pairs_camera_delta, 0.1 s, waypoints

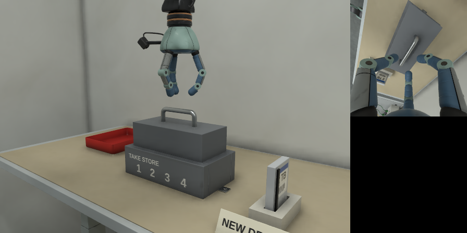R 11 -65 719, 0 98 17, 64 -14 76, 44, tips 0 -33 146, 25 14 145, -25 14 145. Camera 290, 0 -98 -18

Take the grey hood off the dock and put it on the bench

position x=+0 y=+0 z=-1 rotation rx=+0.3 ry=-0.2 rz=+0.0 grip=+9 thumb thumb_x=+0 thumb_y=-2 thumb_z=+1 index index_x=+6 index_y=+3 index_z=+2 middle middle_x=-6 middle_y=+3 middle_z=+2
